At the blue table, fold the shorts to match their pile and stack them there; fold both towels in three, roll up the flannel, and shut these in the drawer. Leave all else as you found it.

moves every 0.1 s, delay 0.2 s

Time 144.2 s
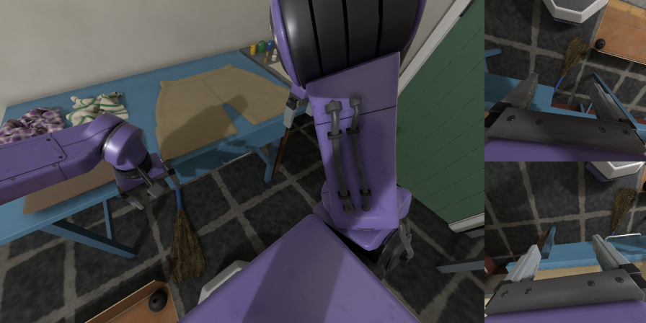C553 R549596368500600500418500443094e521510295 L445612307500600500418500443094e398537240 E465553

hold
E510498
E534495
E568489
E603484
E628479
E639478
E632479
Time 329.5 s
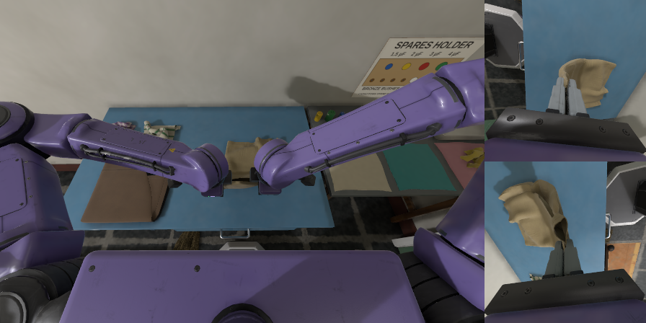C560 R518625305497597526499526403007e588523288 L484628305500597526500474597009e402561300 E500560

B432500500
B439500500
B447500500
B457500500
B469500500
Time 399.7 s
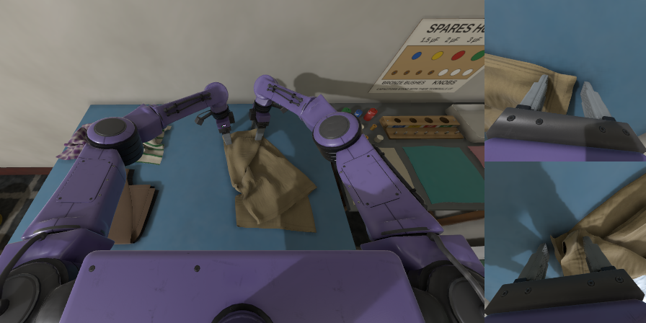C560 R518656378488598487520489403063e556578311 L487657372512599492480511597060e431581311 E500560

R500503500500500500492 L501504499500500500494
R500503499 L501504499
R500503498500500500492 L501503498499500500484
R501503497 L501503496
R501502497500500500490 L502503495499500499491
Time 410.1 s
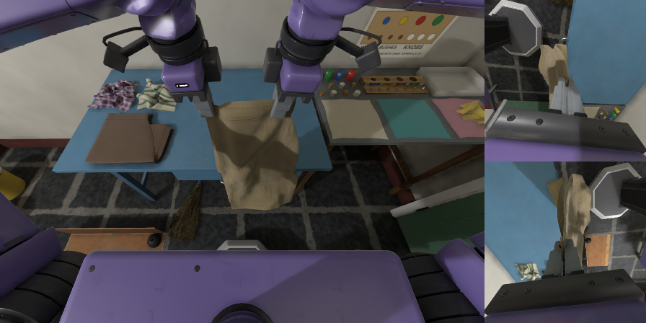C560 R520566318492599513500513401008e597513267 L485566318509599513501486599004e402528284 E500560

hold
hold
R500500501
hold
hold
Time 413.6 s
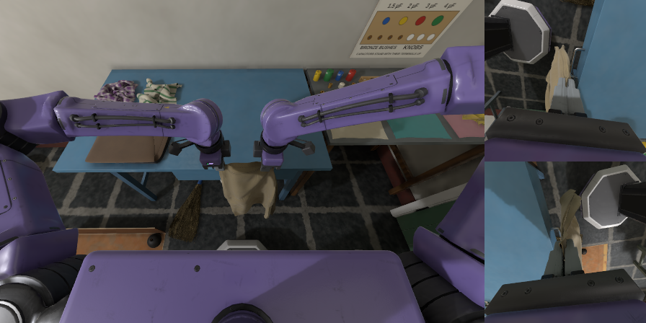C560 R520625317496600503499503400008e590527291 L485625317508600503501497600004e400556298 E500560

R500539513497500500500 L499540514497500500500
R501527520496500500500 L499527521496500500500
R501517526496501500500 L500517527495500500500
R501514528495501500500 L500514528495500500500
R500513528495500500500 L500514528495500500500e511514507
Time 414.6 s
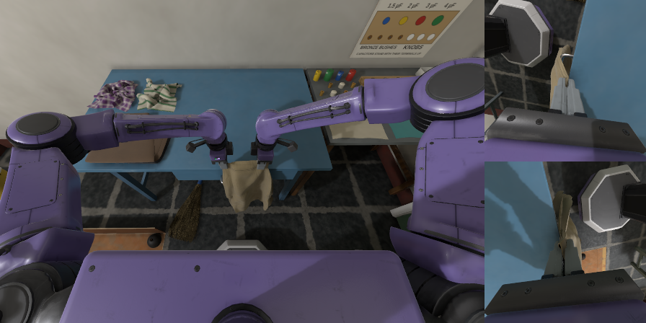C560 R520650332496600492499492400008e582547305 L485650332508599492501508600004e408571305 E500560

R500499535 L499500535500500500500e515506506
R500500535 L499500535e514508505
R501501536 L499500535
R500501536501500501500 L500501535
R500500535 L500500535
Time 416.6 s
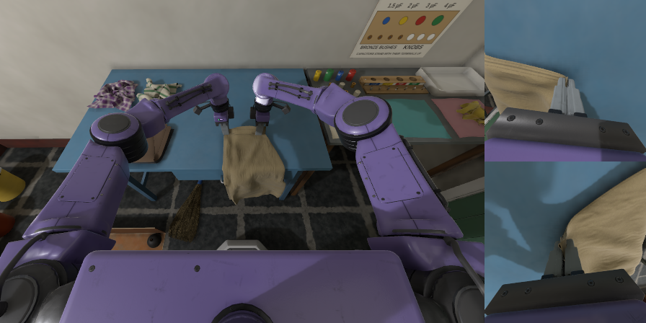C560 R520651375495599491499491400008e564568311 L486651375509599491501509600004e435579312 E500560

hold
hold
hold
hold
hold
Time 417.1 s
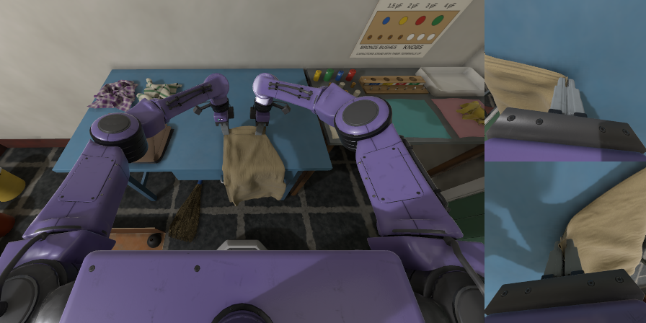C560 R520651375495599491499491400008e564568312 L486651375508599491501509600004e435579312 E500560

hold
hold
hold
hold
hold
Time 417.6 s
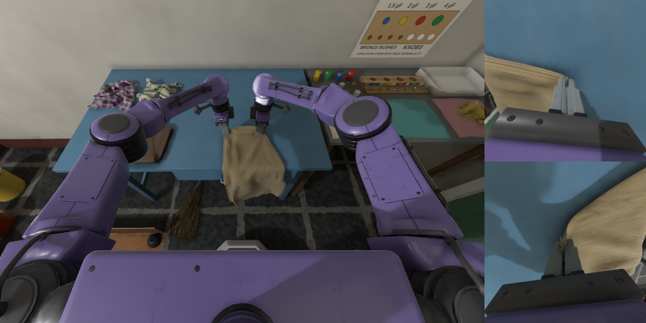C560 R520651375495599491499491400008e564568312 L486651375509599491501509600004e435579312 E500560

hold
hold
hold
hold
hold
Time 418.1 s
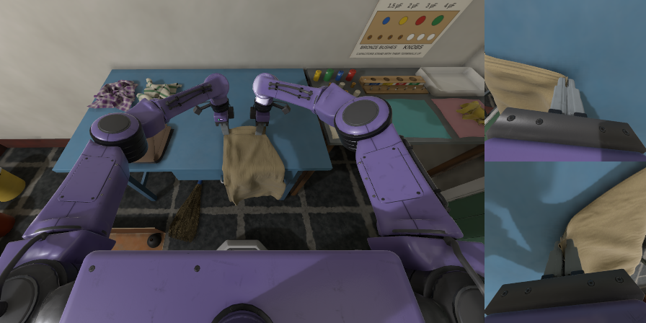C560 R520651375495599491499491400008e564568312 L486651375509599491501509600004e435579312 E500560

hold
hold
hold
hold
hold
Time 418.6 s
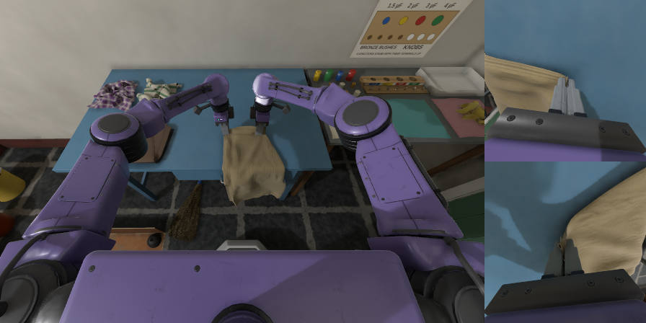C560 R520651375495599491499491400008e564568312 L486651375509599491501509600004e435579312 E500560

hold
hold
hold
hold
hold
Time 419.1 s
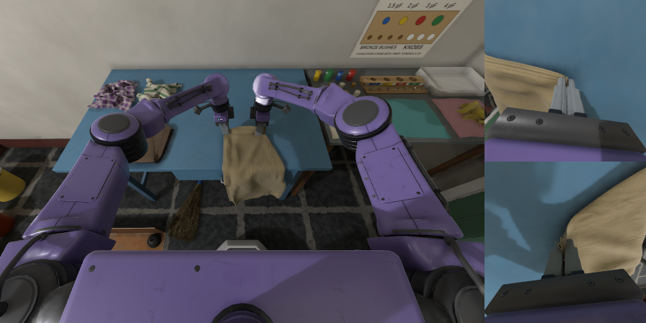C560 R520651375495599491499491400008e564568312 L486651375509599491501509600004e435579312 E500560

hold
hold
hold
hold
hold
hold
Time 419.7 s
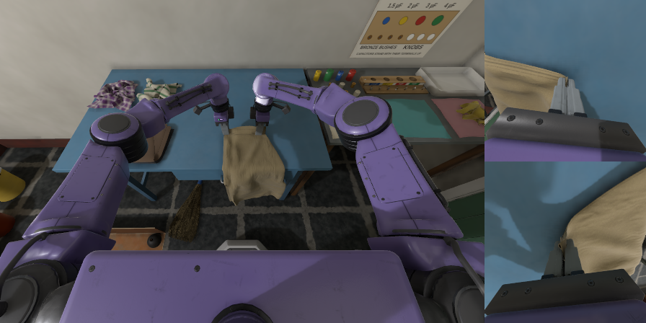C560 R520651375495599491499491400008e564568312 L486651375509599491501509600004e435579312 E500560

hold
hold
B502500500
B509500500
B521500500
B534500500
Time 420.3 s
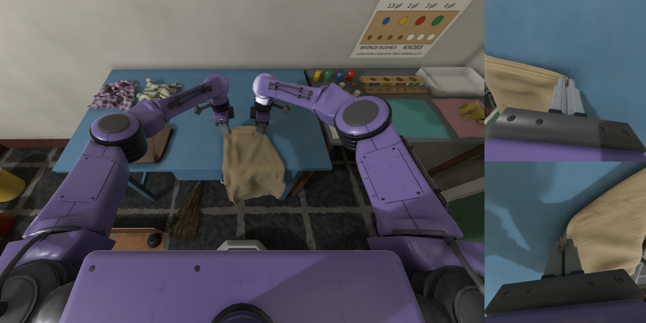C560 R520651375495599491499491400008e564569312 L486651375509599491501509600004e435579312 E500560

B545500500
B555500500
B562500500
B567500501
B569500501
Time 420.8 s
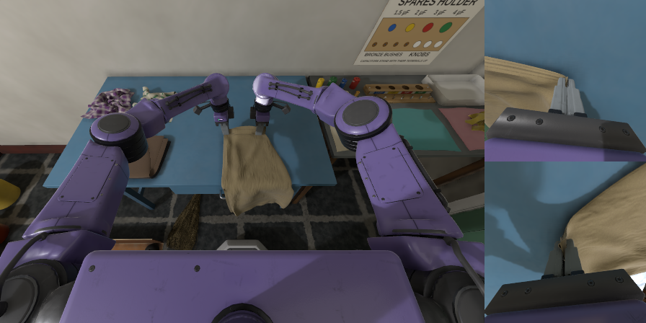C560 R520651375495599491499491400008e564568312 L485651375509599491501509600004e435579312 E500560

B570500501
B568500500
R500500500 B564500500
B557500500
B548500500
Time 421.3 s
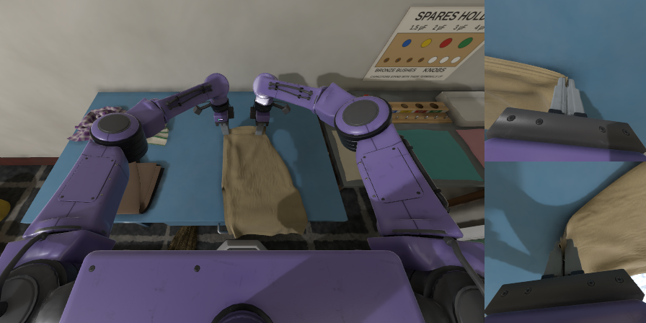C560 R520651374495599491499491400008e564568308 L486651375509599491501509600004e435579308 E500560

B537500500
B526500500
B513500500
hold
hold
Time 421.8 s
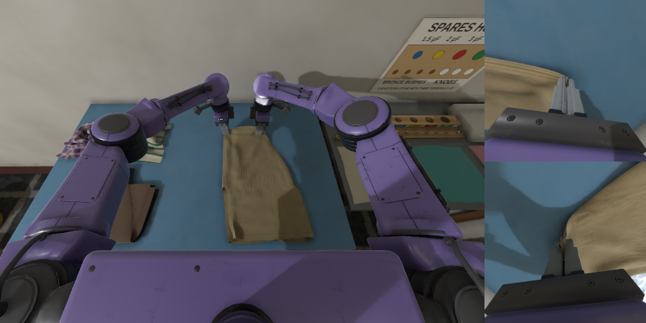C560 R520652374495599491499491400008e564568310 L486652375508599491501509600004e435579310 E500560

hold
hold
hold
R500500501
hold
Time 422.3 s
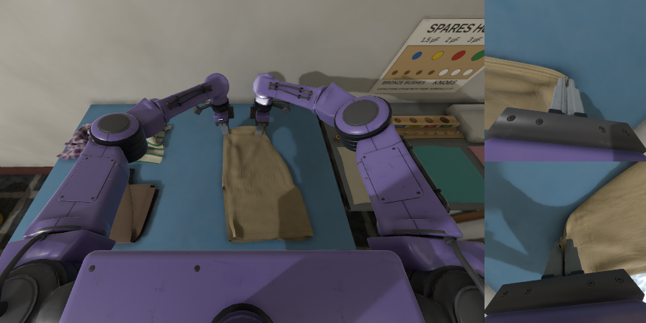C560 R520651375495600491499491400008e564568312 L486651375508599491501509600004e435579312 E500560

L500498499
R500491504503500500500 L500491504503500500500
R501481510506500500500 L500480510506500500500
R501470515508500500500 L500471515508500500500
R501466516509500500500 L501466516509500500500
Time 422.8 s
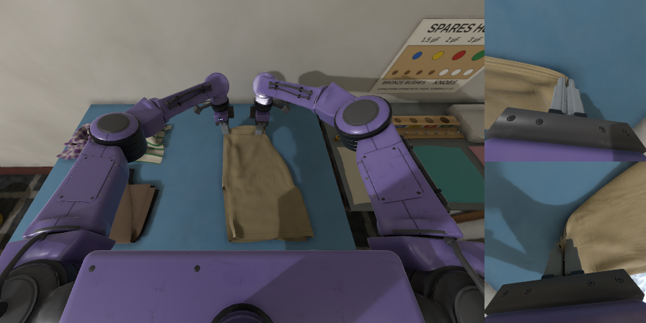C560 R520650375495600493499493400008e564568311 L486650376509599493501507600004e435578312 E500560

R501465516509500500500 L501466516509500500500
R501466517510500500500 L500466517510500500500
R501466517510500500500 L500466517510500500500e493487499
R501466517510500500500 L500466517510500500500e495486499
R501464514509500500500 L500464514509500500500e495487499
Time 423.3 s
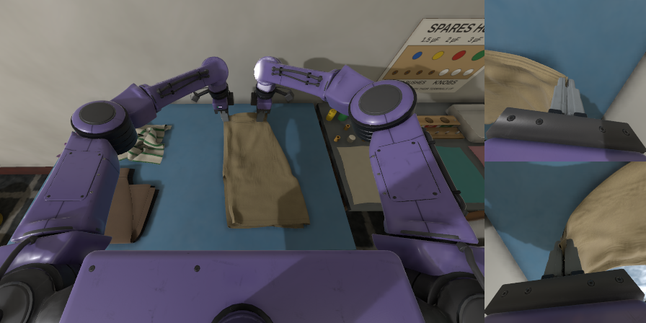C560 R521636382495600506499506400008e566559311 L486636382509599506501494600004e432571312 E500560

R501462511509500500500 L500462511509500500500e493482498
R501460509509501499500 L500460509509500500500
R500459508509501499500e507478492 L500459508509500500500
R500459508509500499500 L500459507509500500500
R500459508509500499500 L499459507509500500500
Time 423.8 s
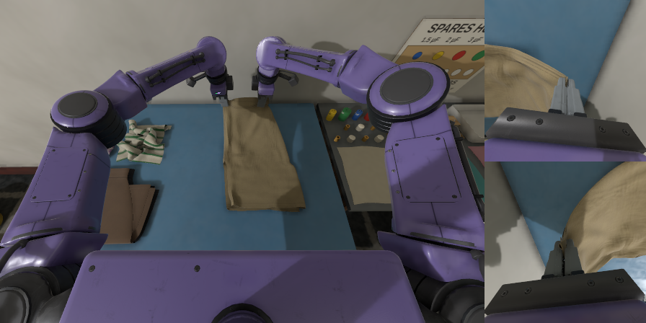C560 R521621388495598519499519402008e568550308 L486621388509598519500480598004e429564311 E500560

R501459508509500499500 L499459508509500500500
R501459507509500499500 L499459508509500500500
R501460505508500499500 L500460506508500500500e497485496
R501462503506500500500 L500462503506500500500
R501464502505500500500 L500464501505500500500
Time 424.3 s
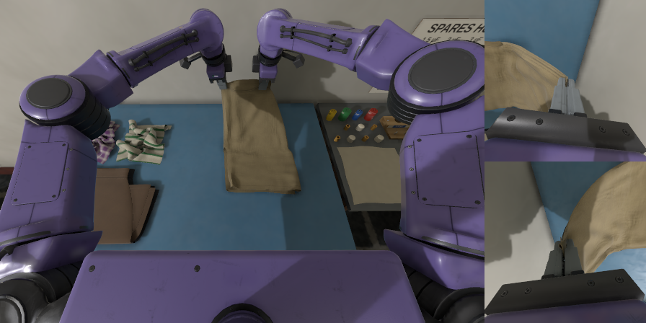C560 R521603391496595532499532405008e570541305 L486603391509594532500468595004e427555309 E500560

R500464502504500500500 L499465501504500501500
R500464501504500500500e500488494 L500464501504500501500
R500464501504500499500e500490494 L500464501504500500500
R501464500504501500500 L500464500504500500500
R501465501504501500500 L500465500504500500500
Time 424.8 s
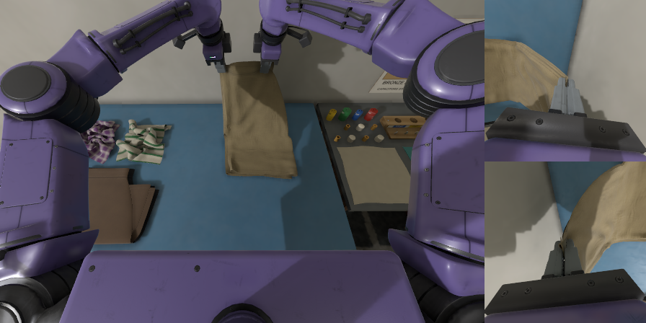C560 R521588392496592538499538408008e570535302 L486588392509592538501462592004e427549308 E500560

R500474500 L500474500
R500485500
hold
hold
hold
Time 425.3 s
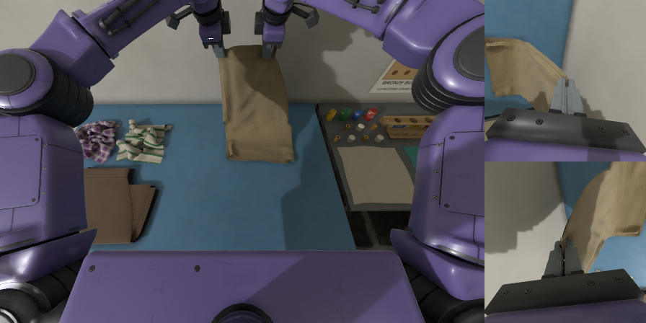C560 R521577392496591542499542409008e570531300 L486576392509590542501458591004e428544306 E500560

hold
hold
hold
hold
hold
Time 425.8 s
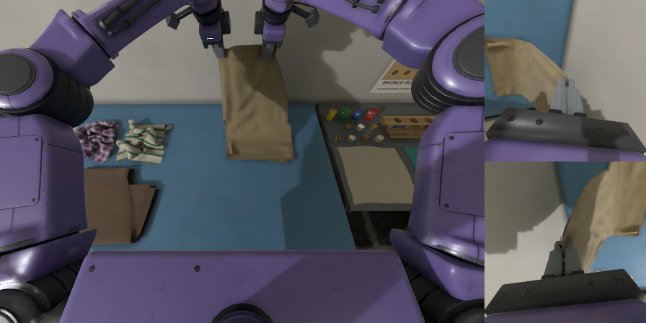C560 R521577392496591542499542409008e570531300 L486577392509590542501458591004e428544306 E500560

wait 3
R500501488499500499500 L499500488499500500500e490501498
R500502476 L499502476498500500500e481499495
R501503465497500499500 L499502465497500500500e475497493
R500501461497499500500 L499502462497500500500
R501502461496499500500 L499502461496500500500
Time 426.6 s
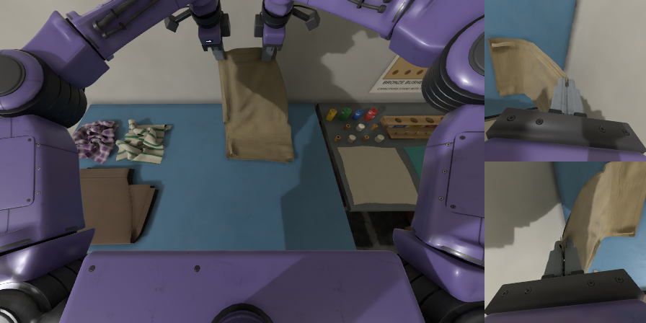C560 R521577387497591541499541409008e571529298 L486577388509591541501459591004e426544305 E500560

R501503463496500499500 L499504463496500500500
R501504464496500499500e516489486 L499504463496500500500
R501505463496500499500e515491486 L499504463496500501500
R500508463496500500500e515493488 L499507464495500501500
R501512464495500500500e513494489 L499512464495500501500
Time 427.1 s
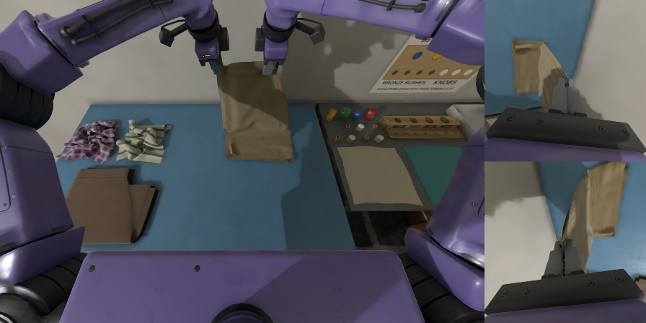C560 R521579372497593536500536407008e579523291 L486579372510593536500463593004e416541301 E500560

R501516466495500500500e511495491 L500516466495500500500
R501518467495500499500e511496491 L499518466495500500500
R501519466495500499500 L499518467494500500500
R501518465495500499500 L499518466494500500500
R501518465494500500500 L499518465495500500500e489503495
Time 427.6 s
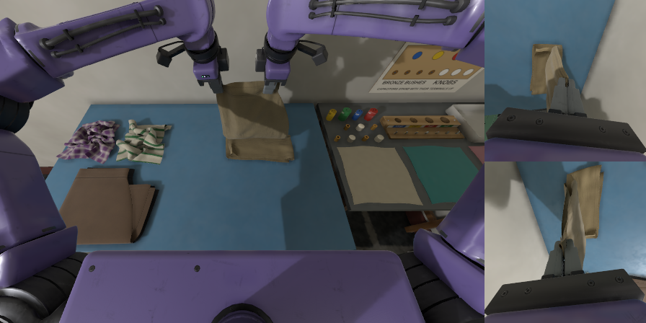C560 R521584357497595531500531405008e585520287 L486584358509595530501470595004e409540298 E500560

R501518466494500500500 L500518465495500501500e488504495
R501518466494500500500 L499518466495500501500
R501519466495500499500 L499519467494500501500
R501521468495500499500 L499521469495500500500
R501524470495500499500 L499524470495500500500
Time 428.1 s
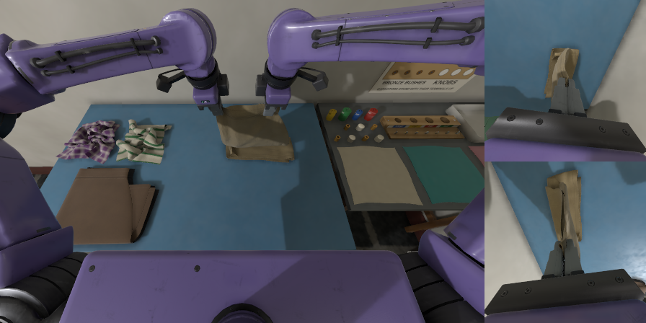C560 R521592343496597524500524403008e589519283 L486592343509597524501476597004e405541296 E500560

R501526472495500499500e504503502 L499526472495500500500
R501527473495501500500 L499527473495500500500e494509500
R502527474495500500500 L500527474495500501500e494509501
R502527474495500500500 L500527474495500501500e495511502
R501527473495500499500 L499527473495500501500
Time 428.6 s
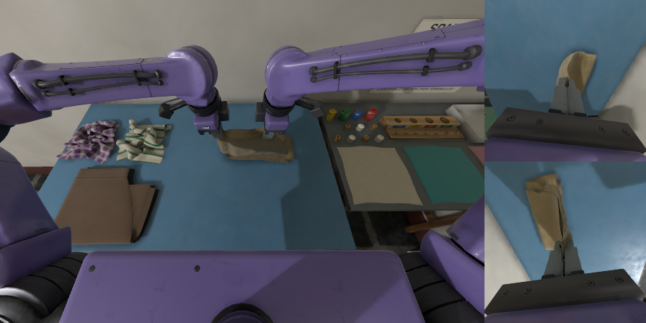C560 R521602331497598518500518402008e591519282 L485602331509598517501483599004e401543294 E500560

R501528473495500499500 L499527473495500500500
R501528473495500499500 L499527473496500500500
R501526475 L499525475496500500500
R501518482497500500500 L499518482
L499509490
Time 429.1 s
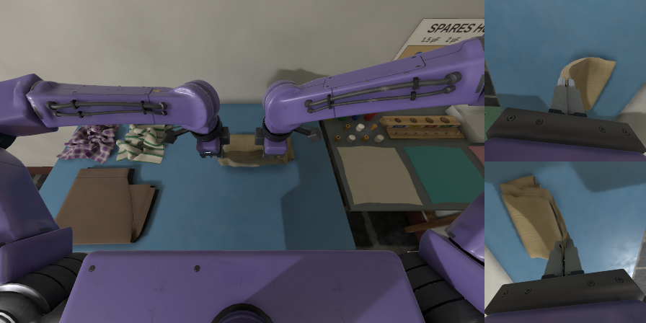C560 R521614320497599511500511401008e591521284 L485613320509599511501489599004e400547295 E500560

R501503496
hold
hold
hold
B499500500
B494500500
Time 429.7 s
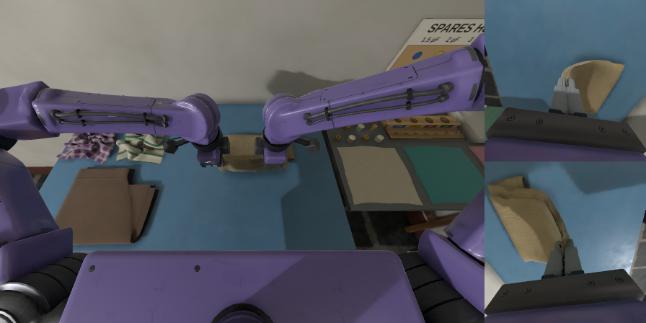C560 R521617317496599510500510400008e591521284 L485617317509599510501490600004e399548295 E500560

B484500500
B471500500
B458500500
B447500500
B439500500
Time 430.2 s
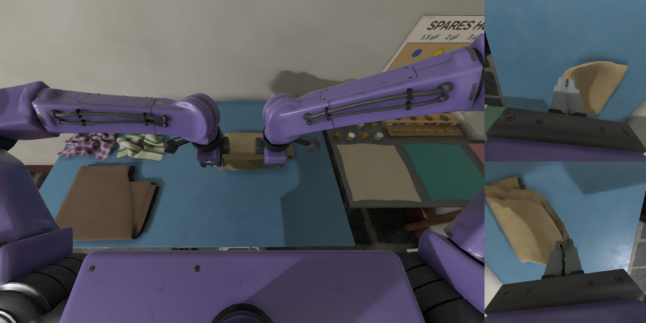C560 R521618316496600509500509400008e591521283 L485617316509599509501491600004e399548293 E500560

B433500500
B429500500
B428500500
B429500500
B433500499
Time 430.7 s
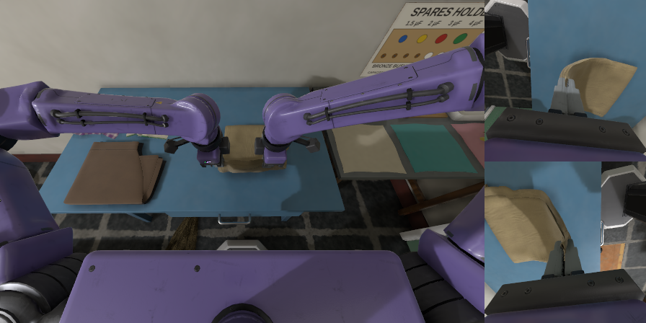C560 R521617317496599510500510400008e591521284 L485617317509599509501491600004e399548295 E500560

B439500499
B447500500
B457500500
B468500500
B481500500
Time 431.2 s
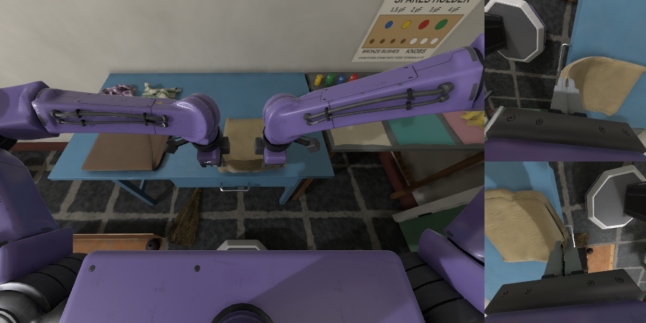C560 R521617317496599510500510400008e591521285 L485617317509599510501490600004e399548296 E500560

hold
hold
hold
hold
hold
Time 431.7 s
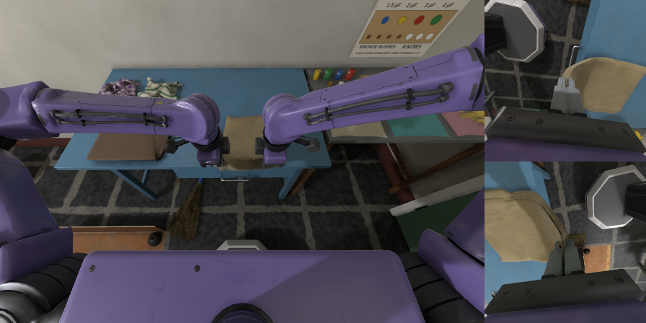C560 R521617317496599510500510400008e591521285 L485617317509599510501490600004e399548296 E500560

hold
hold
hold
R500493491498500500500 L500493491498500500500
R499485480496500501500 L500485480496500500500
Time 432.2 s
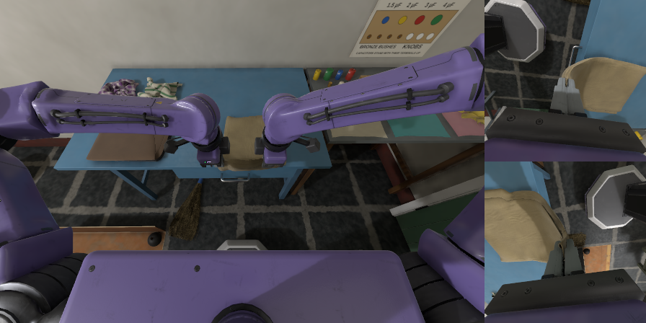C560 R521617317496599510500510400008e591521285 L485617317509599510501490600004e399548295 E500560

R499478471495500501500 L500479472495500500500
R499476468494500500500 L499477469495500501500
R499477470494500500500 L500478470494500501500
R498478474494500500500 L500479474494500501500e497489493
R499482492 L500482492e500495497
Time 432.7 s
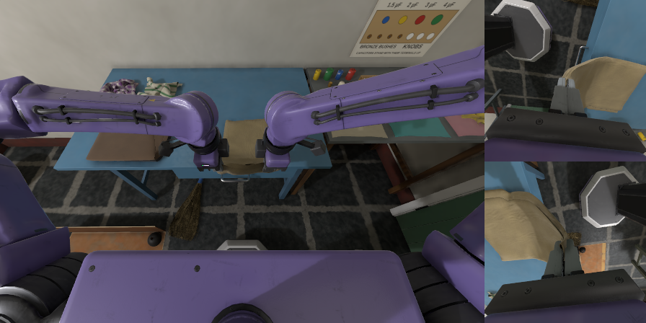C560 R520611309495600506500506400008e593519280 L485611310510599505500494600004e398544293 E500560

R499485511 L500485511
R500488527 L500488528
R500489534499501500500e498507511 L500490534
R500490535 L499490535
R500490534 L500490533
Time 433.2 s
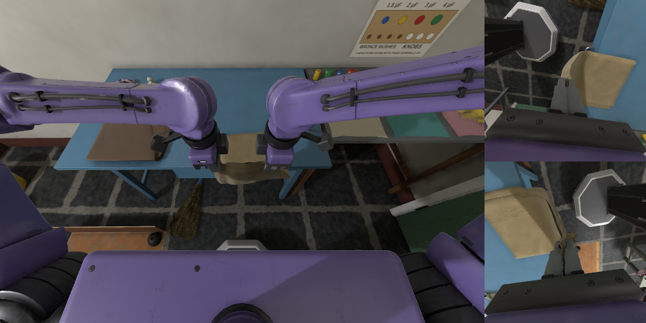C560 R520604307495600500500500400008e595517278 L485603308509600500501500600004e398541292 E500560

R500494533501500500500 L500494533
R501499533502500500500 L500499533501500500500e507507509
R501504534 L500504534502500500500
R500505535502500500500 L500505535
R500505535502500500500 L500505535503500500500
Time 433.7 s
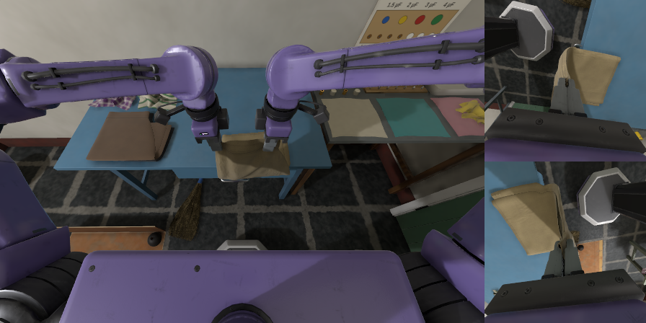C560 R520600320495600500499500400008e592520283 L485600321509600500501500600004e402542294 E500560

R500505534 L500505535
R500507535503500500500e492512516 L500508535503500500500e509510510
R500511536 L500511536e510513512
R500514537503500500500 L500515537502500500500
R500516538 L500516537502500500500
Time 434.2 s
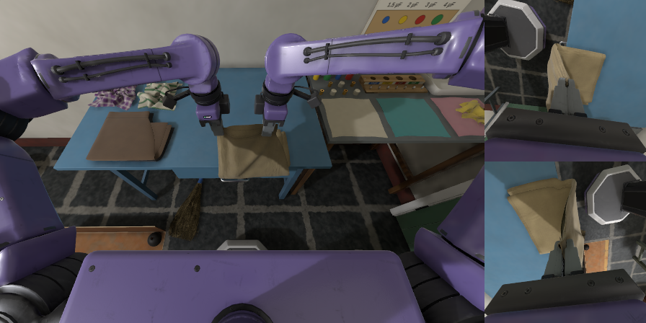C560 R520603337495600503499503400008e588524289 L485603337509600503501497600004e406545298 E500560

R500516537503500500500 L500516537503500500500
R501515536 L500516535
R501517532 L500518532
R501520528 L500521528e511517509
R500523524500500500500 L500523525
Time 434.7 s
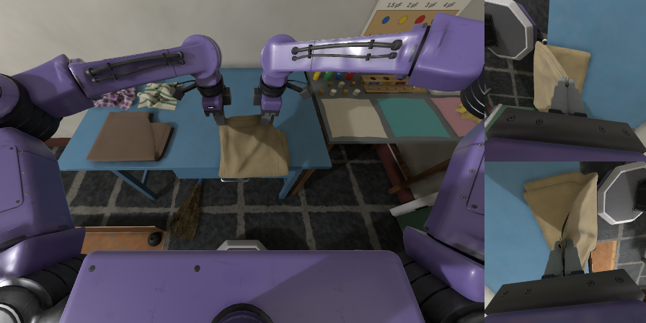C560 R520610352495600506499506400008e583531296 L486610353508599506501494600004e411550303 E500560

R500524523 L500523524
R500523523 L500523523500500500500
R500523523500500500500 L500523523
R500523523 L500523523499500500500
R500524523499500500500 L500524523
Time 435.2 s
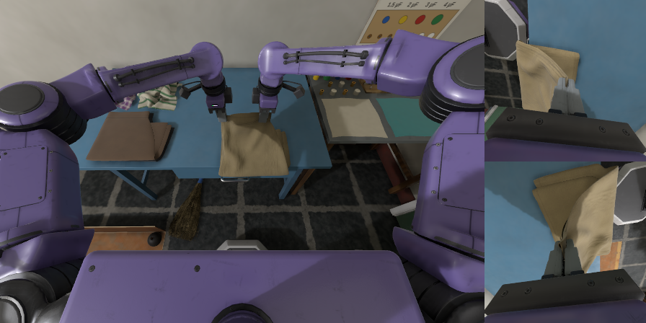C560 R520619363495600506499506400008e578538302 L486619364508599506501494600004e417557307 E500560

R500527521e488528513 L500527521499500500500e516521507
R500530519498500500500 L500530518498500500500
R500533517498500500500 L500533517
R501534516497500500500 L500534516497500500500
R500534516497500500500 L500534516
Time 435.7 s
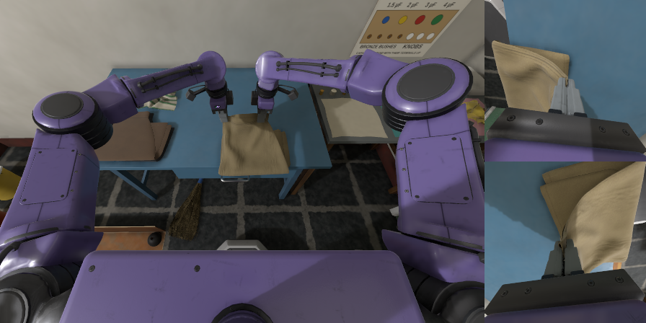C560 R520630373495600504499504400008e573550308 L486630373508600504501496600004e424565310 E500560

R500532515 L500532515497500500500
R500522510 L500523510
R500511505
R500502501500500500500 L500502501
hold
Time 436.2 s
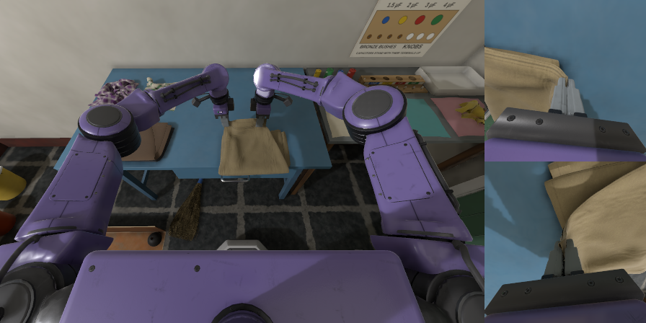C560 R520644379495600500499500400008e565563311 L486644380509600499501501600004e434574312 E500560

hold
hold
hold
hold
hold
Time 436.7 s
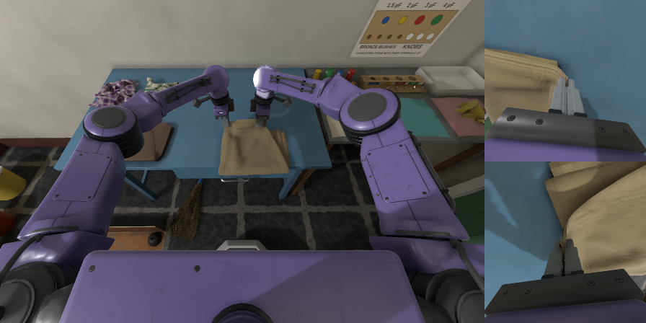C560 R520645380495600500499500400008e564564311 L486645380508600500501500600004e435574312 E500560

hold
hold
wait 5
R500506503 L499506503
R501512506 L499513506
R501518508 L500518508
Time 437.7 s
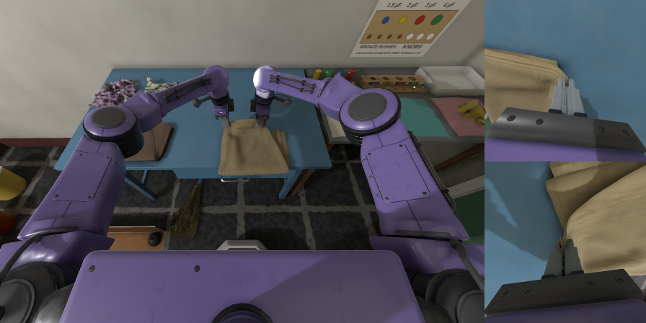C560 R520645380495600500499500400008e564564311 L486645380508600500501500600004e435574312 E500560

R501519509 L500519509
R500516508500500500500 L500517508
R500513507 L499514507
R500510506 L499511506501500501500
R500509506500500500510 L499510506501500502510
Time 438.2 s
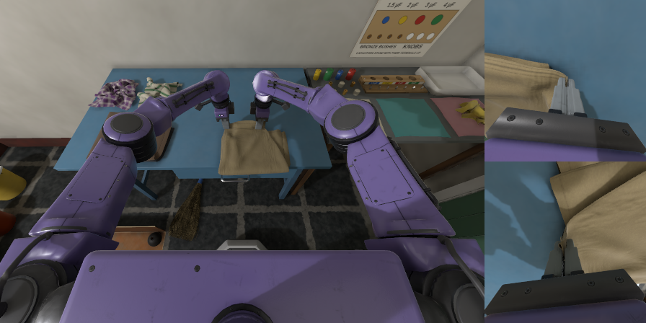C560 R520652383495600500499500400008e559571311 L486652383509600499501501600004e441578312 E500560

R500506506501500500505 L500507506501500502508
R501503507502500500517 L499504506501499501518
R500500507 L500500506502500500500
R501499507502500500513 L500499507503500500525
R500499507502500500500 L500499507
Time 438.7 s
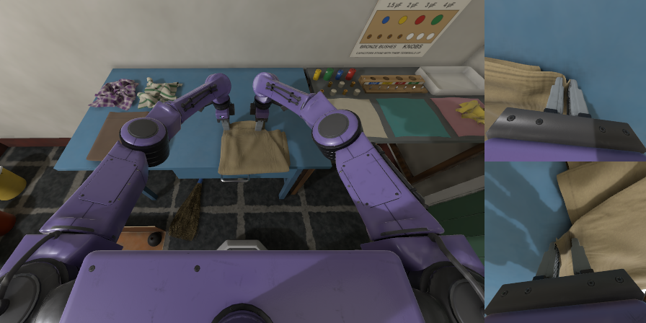C560 R521655386494600501499501400025e555576311 L485655386507600501500499600024e448582311 E500560

R500499507503500500512 L500499507502500500513
R500499507 L500499507502500500500
R501498507503501500500 L500498507503500500500
R501493507503500500500 L499492507503500500500
R501486507504500500500 L498485507504500500500
